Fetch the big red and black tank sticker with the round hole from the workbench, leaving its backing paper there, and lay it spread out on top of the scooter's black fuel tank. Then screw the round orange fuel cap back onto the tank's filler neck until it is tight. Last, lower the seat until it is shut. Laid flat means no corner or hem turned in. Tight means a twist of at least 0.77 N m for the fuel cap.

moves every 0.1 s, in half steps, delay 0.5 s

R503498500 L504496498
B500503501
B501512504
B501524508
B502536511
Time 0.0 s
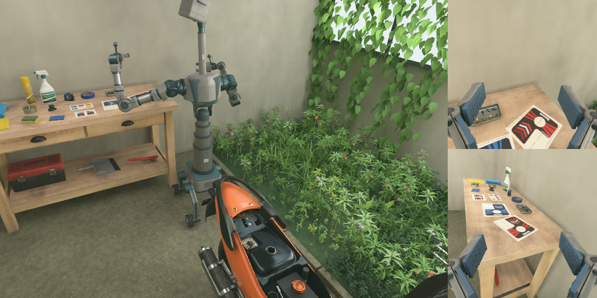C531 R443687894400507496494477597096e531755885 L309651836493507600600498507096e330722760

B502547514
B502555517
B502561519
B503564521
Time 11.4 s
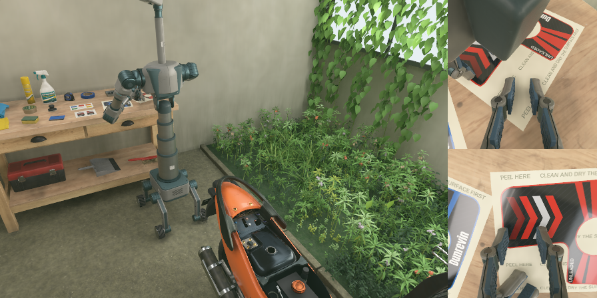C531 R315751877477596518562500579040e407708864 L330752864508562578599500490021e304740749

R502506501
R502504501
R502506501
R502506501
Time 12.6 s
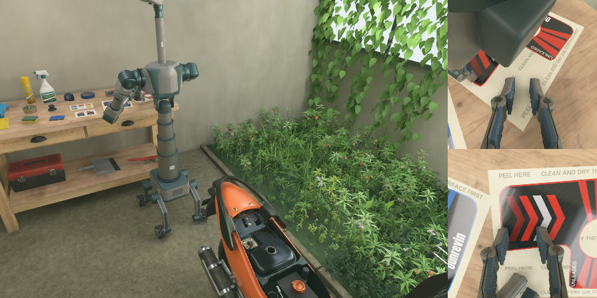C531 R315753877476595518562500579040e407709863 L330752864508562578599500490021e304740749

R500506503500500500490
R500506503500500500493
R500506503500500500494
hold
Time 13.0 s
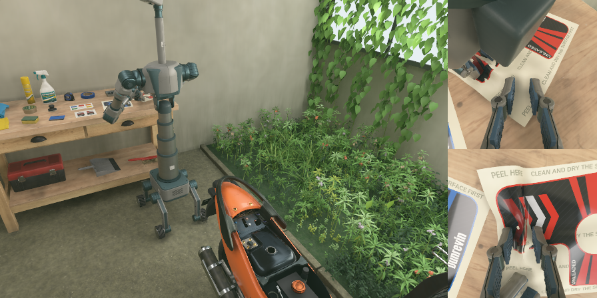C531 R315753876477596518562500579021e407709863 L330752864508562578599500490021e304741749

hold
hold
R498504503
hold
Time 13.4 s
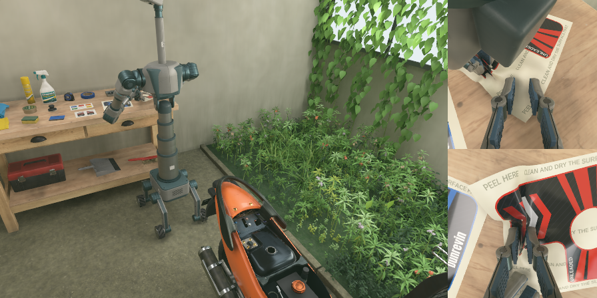C531 R316753876477596518562500579006e407709864 L330752864508562578599500490021e304741749

hold
R500506503
hold
hold
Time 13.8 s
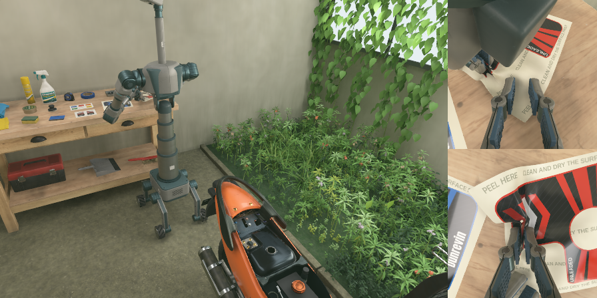C531 R316753876477596518561500579005e407709864 L330752864508562578599501490021e304740749

hold
hold
hold
hold
hold
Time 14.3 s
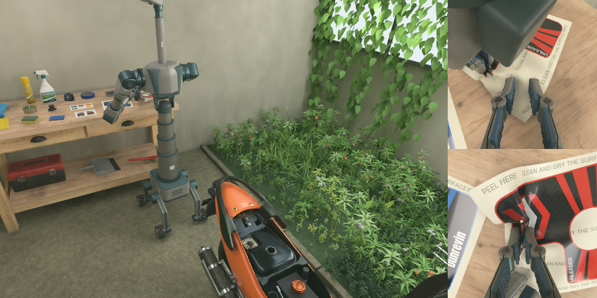C531 R316753876477596518561500579005e407709864 L330752864508562578599501490021e304740749

hold
hold
hold
hold
hold
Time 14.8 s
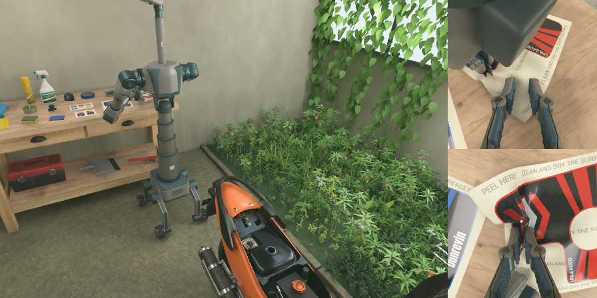C531 R316753876477596518561500579005e407709864 L330752864508562578599501490021e304740749

hold
hold
hold
hold
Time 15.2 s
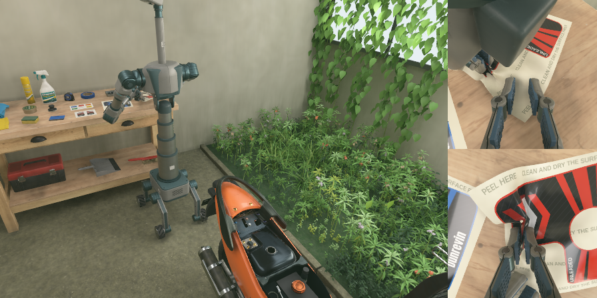C531 R316753876477596518561500579005e407709864 L330752864508562578599501490021e304740749

hold
hold
hold
hold
hold
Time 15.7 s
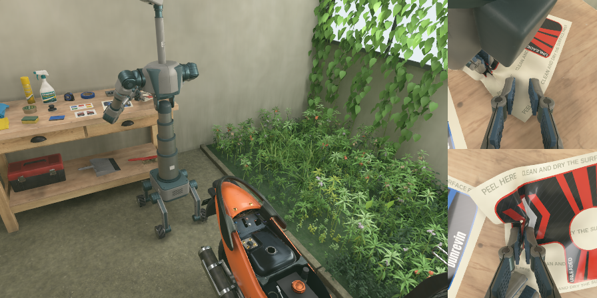C531 R316753876477596518561500579005e407709864 L330752864508562578599501490021e304740749

hold
hold
hold
hold
hold
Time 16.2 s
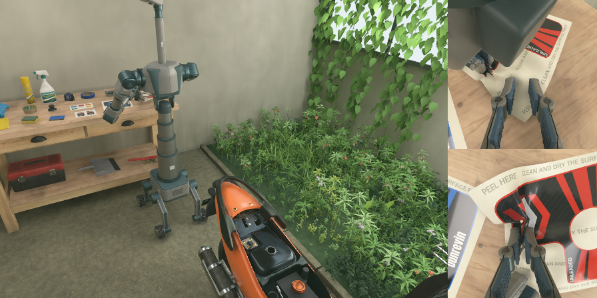C531 R316753876477596518561500579005e407709864 L330752864508562578599501490021e304740749

hold
hold
hold
hold
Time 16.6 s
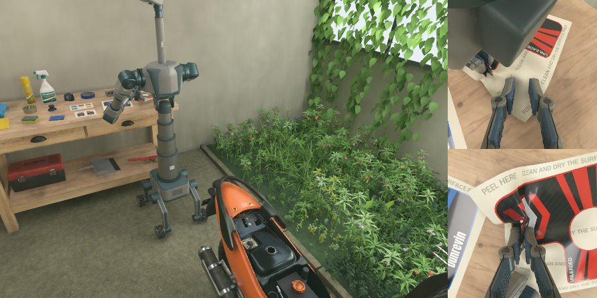C531 R316753876477596518561500579005e407709864 L330752864508562578599501490021e304740749

hold
hold
hold
hold
hold
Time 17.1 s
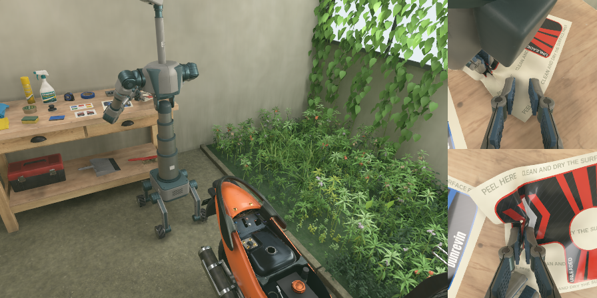C531 R316753876477596518561500579005e407709864 L330752864508562578599501490021e304740749

hold
hold
R502498501498500496500
R502494501495502494500
R504486498491502488500
